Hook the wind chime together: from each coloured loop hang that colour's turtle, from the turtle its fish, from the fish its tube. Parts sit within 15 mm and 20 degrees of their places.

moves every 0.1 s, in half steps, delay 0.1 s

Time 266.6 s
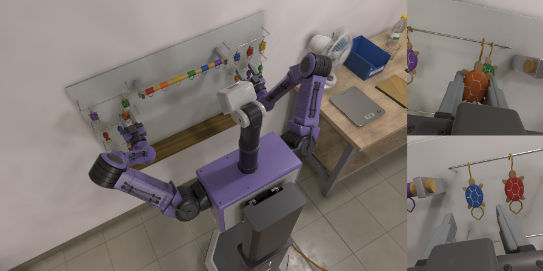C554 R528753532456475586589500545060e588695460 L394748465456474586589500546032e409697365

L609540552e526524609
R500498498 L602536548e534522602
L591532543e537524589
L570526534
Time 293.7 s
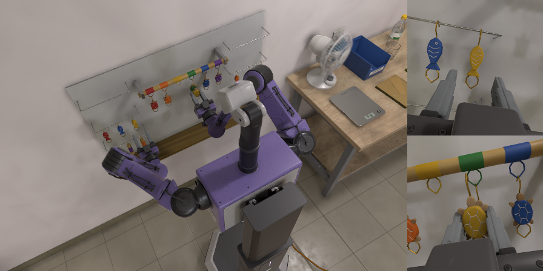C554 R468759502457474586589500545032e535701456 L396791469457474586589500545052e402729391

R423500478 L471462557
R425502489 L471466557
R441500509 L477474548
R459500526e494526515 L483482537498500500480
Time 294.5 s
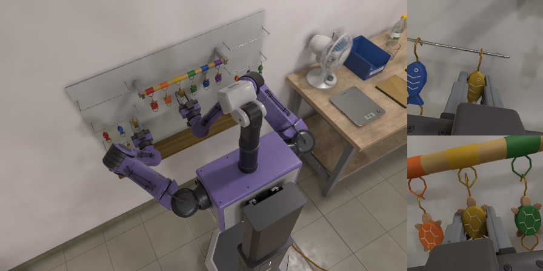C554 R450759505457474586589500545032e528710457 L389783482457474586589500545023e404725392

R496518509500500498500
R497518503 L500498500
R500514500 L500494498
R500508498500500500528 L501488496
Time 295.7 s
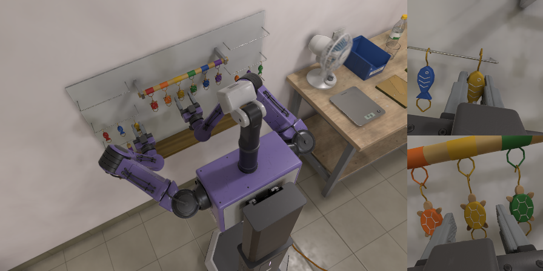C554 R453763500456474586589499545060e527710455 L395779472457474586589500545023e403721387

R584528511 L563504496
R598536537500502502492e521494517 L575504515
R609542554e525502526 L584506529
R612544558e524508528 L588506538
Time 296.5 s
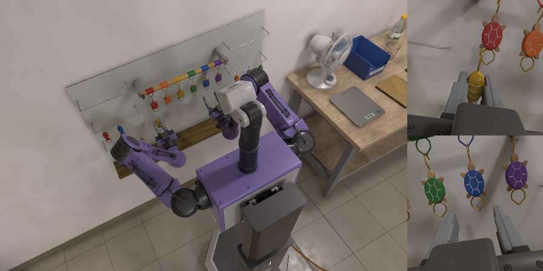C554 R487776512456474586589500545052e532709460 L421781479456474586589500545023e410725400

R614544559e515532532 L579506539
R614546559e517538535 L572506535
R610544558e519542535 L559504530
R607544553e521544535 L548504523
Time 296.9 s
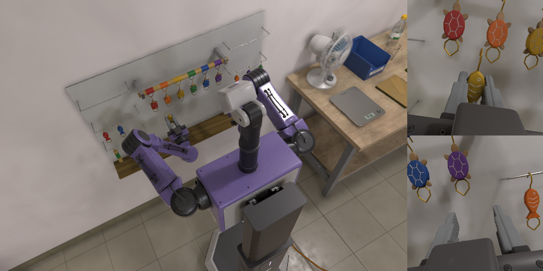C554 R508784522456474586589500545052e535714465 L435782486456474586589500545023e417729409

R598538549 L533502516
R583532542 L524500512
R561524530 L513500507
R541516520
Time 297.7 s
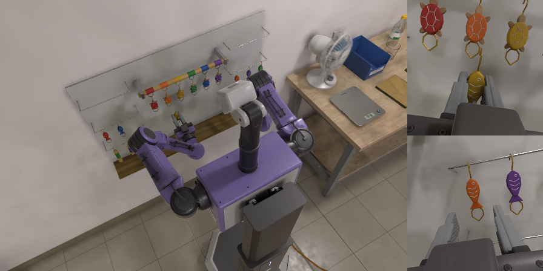C554 R528792533457474586589500545052e540724473 L441783489457474586589500545023e422731413

R496492507 L509500504
R490484518 L522500511
R481472537 L542500524
R476464550 L556500535
R473462557 L553500547
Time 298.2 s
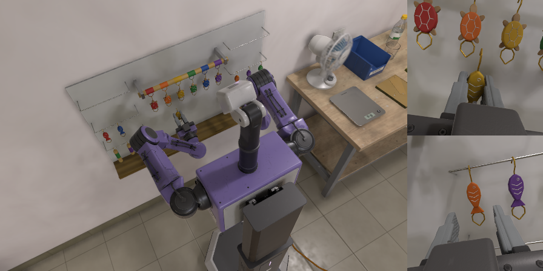C554 R526790535457474586589500545052e542722473 L444783491457474586589500545023e424732414

R473466557 L541500553e523530517
R477474548 L517500551
R479482536500500500480 L498500545
R487488520 L485500540
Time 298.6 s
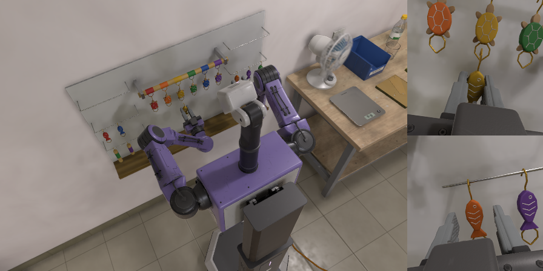C554 R522784545457474586589500545052e547718473 L452783500456474586589500545023e429736418

R494494507500500500466 L482500533
L486506526
L492512517
R500500500 L496518507
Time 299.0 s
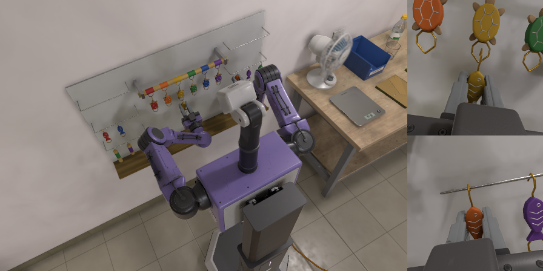C554 R520783548457474586589500545023e548718474 L449783506457474586589500545023e429739418

R500498500 L499518504
R500492498 L500514500
R503486495 L500508500500500500529
R507482487
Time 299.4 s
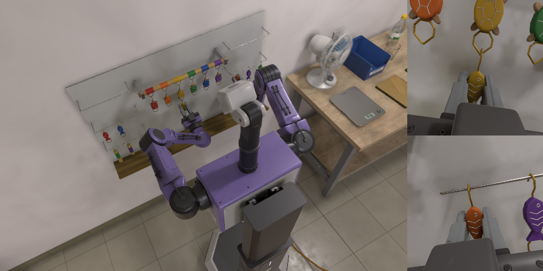C554 R520782548457474586589500545023e548717473 L449786507457474586589500545023e430741419

R511482478 L501500496
R519488463 L505500487
R522494450e492482488 L512500476
R518498439 L520500457
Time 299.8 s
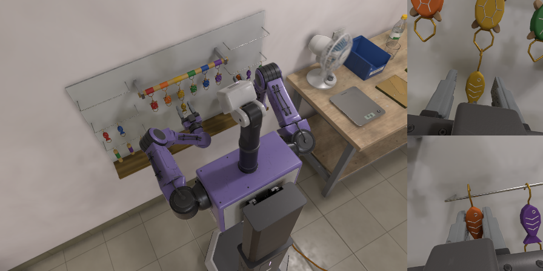C554 R522780544457474587590500545023e548714472 L449786506457474586589500545052e430741419

R507500434 L522500441e500478498
R482502434 L503500433e493478494
R457502437 L472502432
R429502443 L433504435
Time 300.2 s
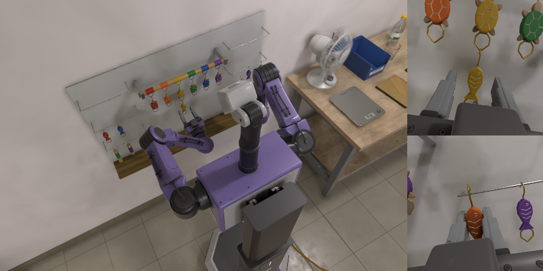C554 R524780533457474587590500545023e544712469 L452787498457474587590500544052e430738418

R412504447 L403506439
R403504449 L382506440e432474449
R401504449 L377508439e429478443
R401504449 L377508439e432478439
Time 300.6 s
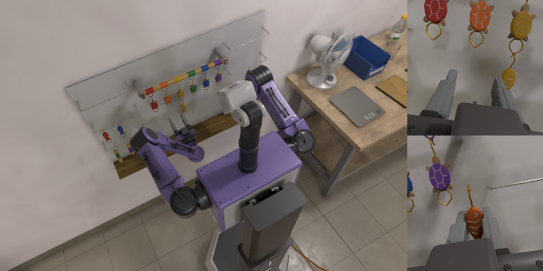C554 R510780524457474587590500544023e537711465 L438787487457474587590500545052e422733413

R401504449 L377506439e437480436
R401504451 L377506439
R401504451 L377508439
R401504451e472518487 L377508439
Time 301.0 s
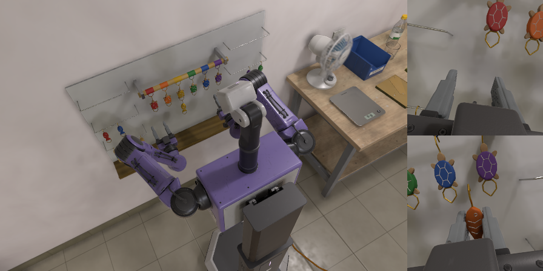C554 R493781515457474586590500544023e531713461 L416789476457474587590500545052e410729402

R401506449e482524500 L378508439
R403504449e482528500 L378508439
R403504449e481534502 L378508441
R406504452e481536502 L376508441
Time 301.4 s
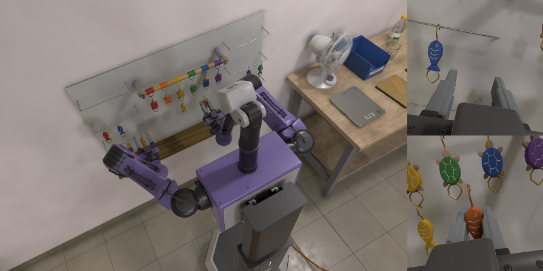C554 R475782506458474587590500544023e526717460 L395790465457474586590500544052e403727391

R412504455e485540505 L380506442
R425504462e488542508 L393506447
R437504469e494538509 L410506455
R456502478e498530510 L434504466
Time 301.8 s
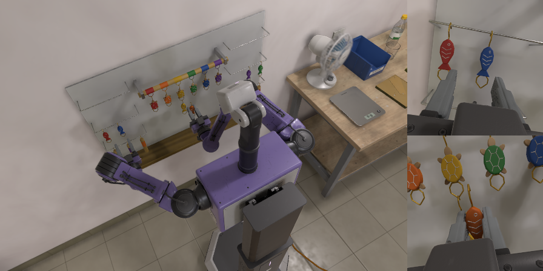C554 R459783498457474587590500544023e523724460 L373792455457474586590500545052e398726382

R471500485e500522508 L454502477
R485500493 L476500488
R495500497
L498500498
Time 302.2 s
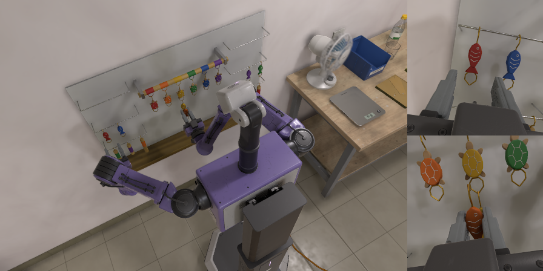C554 R452783495457474586590500544023e523729462 L364792450457474586590500545052e397726379

hold
hold
R491500496 L496492509
R477500491 L491484521
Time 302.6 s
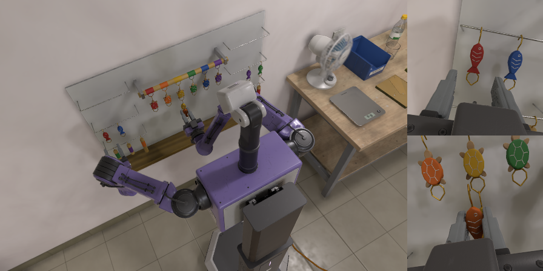C554 R452783495457474586589500545023e523729462 L363792450457474586589500545052e397726379

R455500482e492530500 L483470537
R439500478e488544499 L476464550
R433500487e493554505 L471460557
R436500500e497554505 L473466557
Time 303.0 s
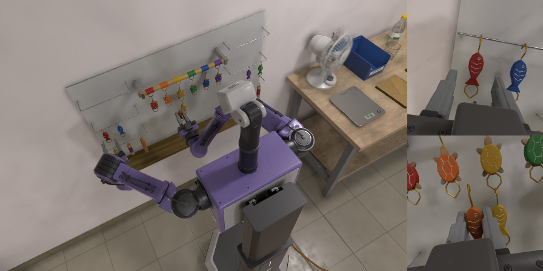C554 R444783491457474587590500544023e521733461 L360787456457474586589500545052e398724381

R451500517e502546509 L477474548
R465500529500498498500 L483482537498500500480
R477500536 L491490523
R482502535 L496496509500500500478
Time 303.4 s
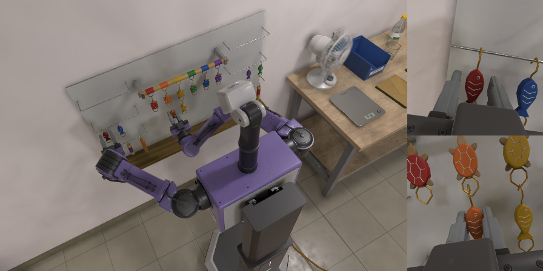C554 R436783494457474586590500544023e520742462 L356783465457474586589500545032e400723384

R488506526
R492512517
R496518507 L500498498
R497518503
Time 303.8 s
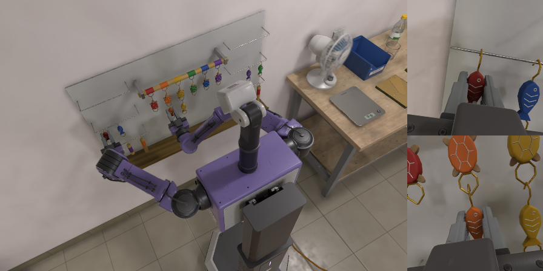C554 R434784499457474586589499545023e521745463 L356783465457474586589500545023e400723384

R500512500 L500492498
R500506500500500500529 L501488496
L504482491
R502502498 L510482484
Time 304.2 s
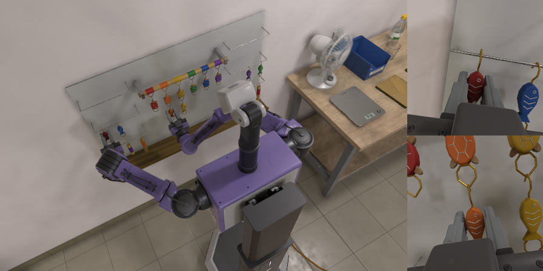C554 R433786499457474586589499545044e520747462 L356781465457474586589500545023e400722384

R507500489 L516486473
R511500478 L521492462
R522500460 L527498453
R532500450 L534498450
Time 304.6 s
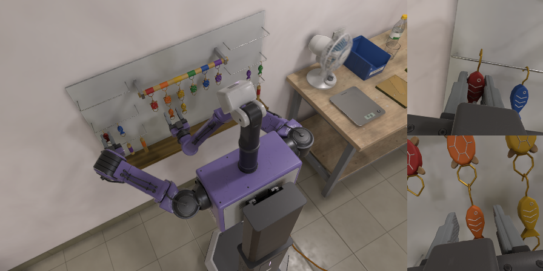C554 R434787497456474586589499545052e520746462 L359779460457474586589500545023e400718381

R549500458e502468500 L546500461500500500500
R563500477e512464509 L557502476
R582502509e528464523 L570504500
R599504535e542458532 L578504520
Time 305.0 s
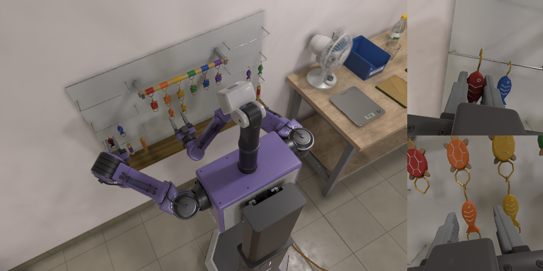C554 R443787490456474586589499545052e520740462 L367780453456475586589500545023e400716377

R609506552e549462536 L585506534
R616506559e557462538 L587506540
R617506562e559466536 L591506543
R619504562e560466532 L588506545
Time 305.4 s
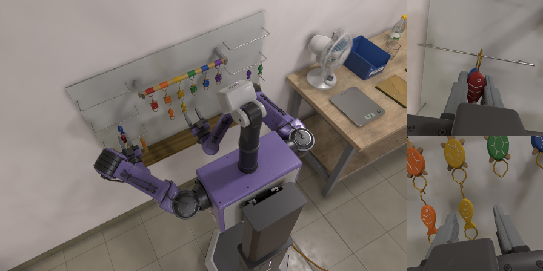C554 R462788499456474586589499545052e528733468 L381781459456474586589500545023e401716381

R619506562e563472531 L590506545
R619506562 L586506544
R617506562 L581506541
R618506560 L574506535e518518539
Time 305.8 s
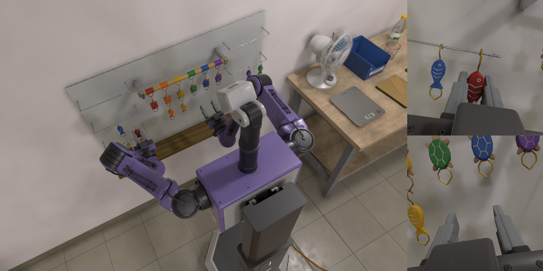C554 R483789509456474586589499545052e540728474 L397782467456474586589500545023e404719388

R618506560 L563506529
R616506559e567486520 L550504524
R616506559e570488518 L537502519
R616506559 L526500512
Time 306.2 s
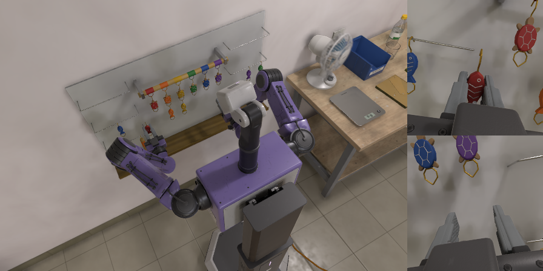C554 R503790520456474586589499545052e551725477 L408783472457474586589500545023e407721395

R618506560 L515500507
R618506558
R614504557 L500500500
R610504556
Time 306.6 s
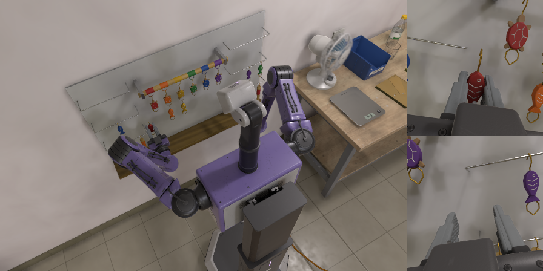C554 R524791530456474586589499545052e562723479 L410783473457474586589500545023e409722397

R599504551
R585506542
R563504531
R541502520e524504501
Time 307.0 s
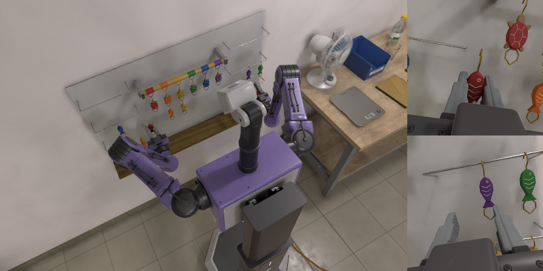C554 R541792539456474586589499545052e570723480 L410783473457474586589500545023e409722397

R522500511
hold
hold
hold
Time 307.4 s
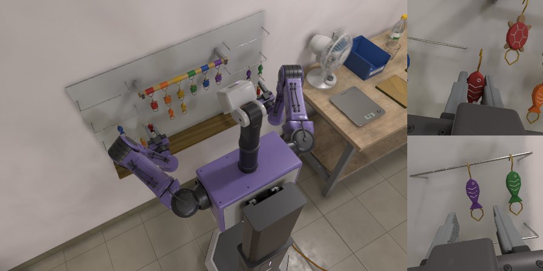C554 R545792541456474586589500545052e573724480 L410783473457474586589500545023e409722397

R494492509 L509500506
R490484518 L522500513
R481470537 L542500524
R475464548 L554500535
R471462557 L553500545
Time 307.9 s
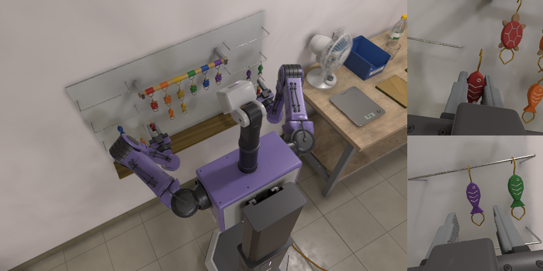C554 R543790544457474586589499545052e573722480 L413783475457474586589500545023e410723399

R473466557 L541500553
R477474548 L519502552e509520516
R482482535498500500480 L498500545
R487490520 L485500538
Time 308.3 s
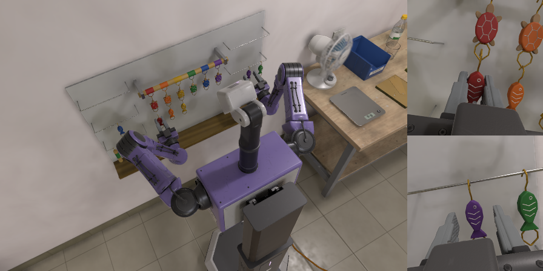C554 R539784554457474586589499545052e572720479 L421783484456474586589500545023e414725405

R494494509500500500478 L482500533
L488506526
L494514517
L498518508
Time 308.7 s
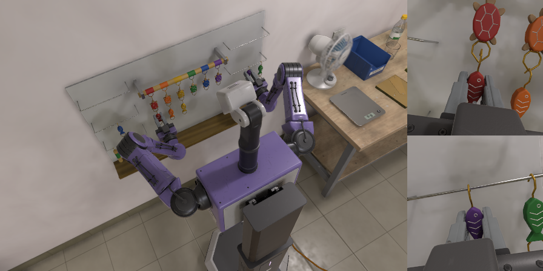C554 R537783556457474586589500545023e572719479 L418783490457474586589500545023e414728405

R500498498 L498518502
R500494498 L498512500
R501488496 L498508500500500500529
R504482491
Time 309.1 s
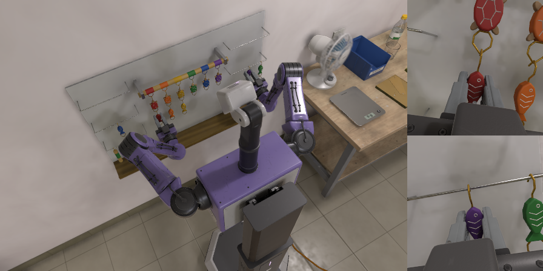C554 R537782556457474586589500545023e572719478 L418786491457474586589500545023e414730406

R508482483 L502500498
R514486473 L507500489
R519492463 L512500476
R521498452 L518500459
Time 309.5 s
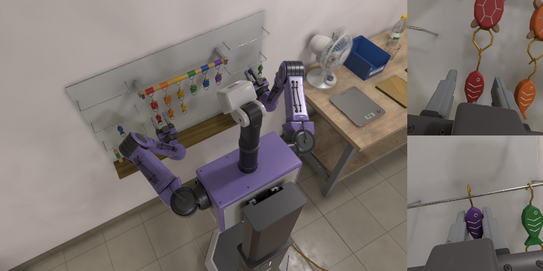C554 R538780554456474586589500545023e573716477 L418787491457474586589500545052e415730407

R519500445 L521498445
R508502440 L506502438e494488490
R489502442 L481504438e482492479
R462506444 L446508440e472494469
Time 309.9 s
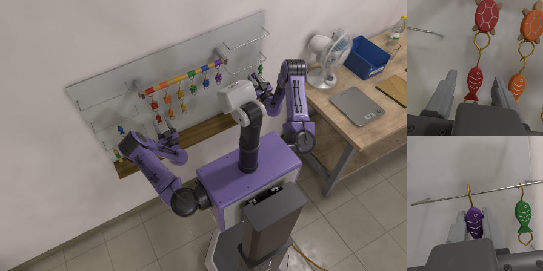C554 R542780545457474586589500545023e574713476 L421787482457475587589500545052e415728406

R442508448 L417512442e464492459
R427508452 L394514443
R420508455 L386516443
R421508459e467512503 L385516445
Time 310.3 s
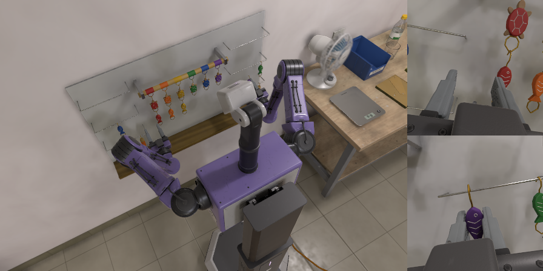C554 R533781535457474586589500545023e570713476 L409788472457474586589500545052e409726399

R428510463 L389514446
R441508470 L400512453
R450504476 L417510460
R465504482 L439508470
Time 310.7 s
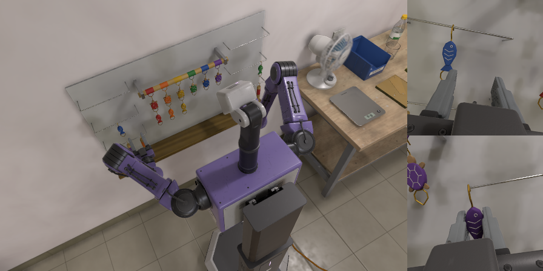C554 R520782529457474586589500545023e564715476 L389791463457474587590500544052e403725391

R476502488 L460506478
R487502493 L478502489
hold
hold
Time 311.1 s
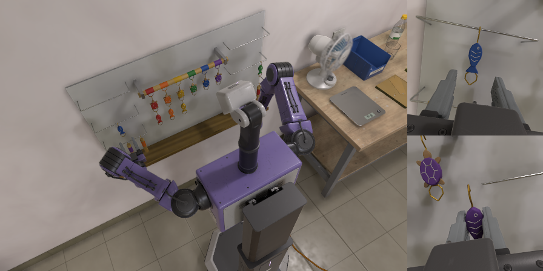C554 R515783526457474586589500545023e560716476 L380792458457474586589500545052e401726388

hold
hold
hold
R491500496 L496492509
R477500491 L489484520
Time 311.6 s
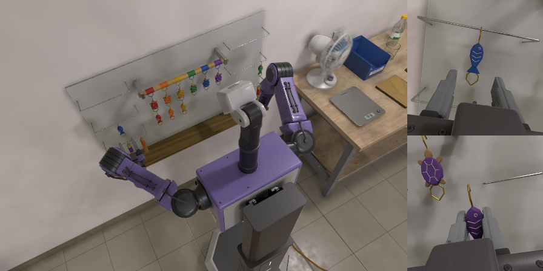C554 R515783526457474586589500545023e560716476 L380792458457474586589500545052e401726388

R457500482 L481470537
R439500478 L475464548
R431500486 L471462555
R433500499 L471468555
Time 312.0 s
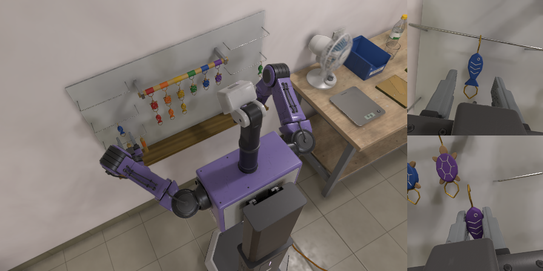C554 R507783523457474586589500545023e557717476 L377787465457474586589500545052e402723388

R449500515 L477474548
R465500527 L483480537500500500480
R478498534e512512509 L491488523
R482500533 L496494509500500500472
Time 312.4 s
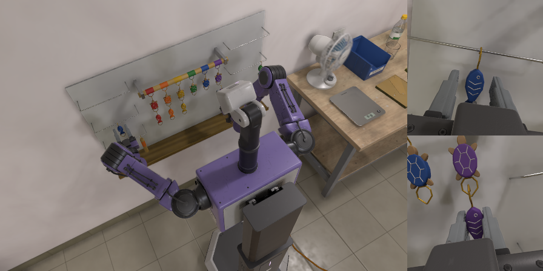C554 R498783526457474586589500545023e553719476 L373783473457474586589500545033e404722390

R488506526
R492514517
R496518507
R498518502 L500498500500500500495
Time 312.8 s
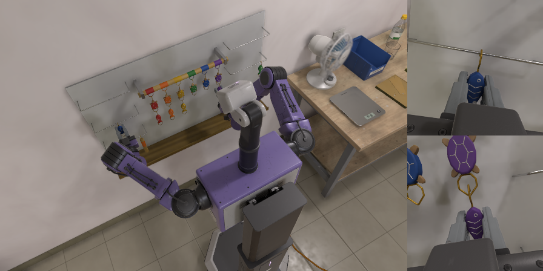C554 R496784530457474586589500545023e555722477 L372783474457474586589500545023e404721390

R500512500 L503490497
R500508500500500500529 L504482493e497486485
L511480478e495480476
R500500498 L519484463
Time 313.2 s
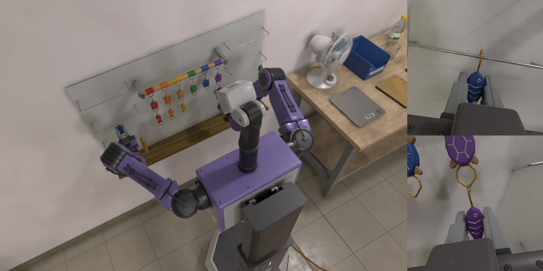C554 R496787531457474586589500545041e553724478 L373781473457474586589500545023e404720389

R504498491 L533492446
R510498482 L544496440
R518500467 L566500455
R524500456 L583500480
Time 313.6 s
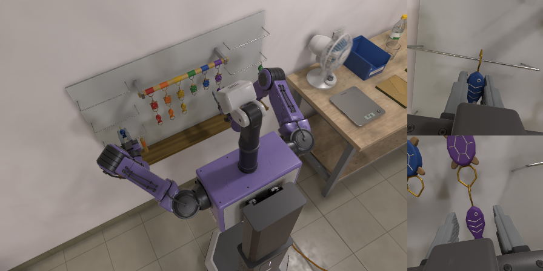C554 R497786529456474586589500545052e553723478 L379779464457475587589500545023e403716385

R535502457 L603502515
R544502467 L614504540
R560504489 L620506556500500500500
R573506513e528492504 L623506561
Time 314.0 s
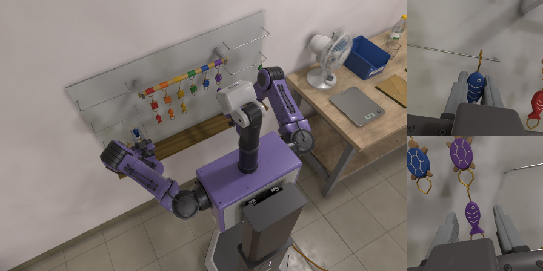C554 R503787521456474586589499545052e552721476 L397780466457474586589500545023e406716389

R587508532e545498510 L623504561
R595510544 L623504561
R599510549 L622504561e552528567
R601508552 L623504561e557530564
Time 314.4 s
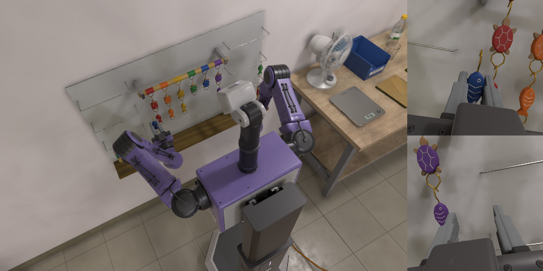C554 R518788527456474586589500545052e558720477 L418781477456474586589500545023e413720401

R601508552 L622504561e560532561
R601508552 L622504561e567532558
R601510552 L622504561e570534555
R601510552 L622504561e574538552
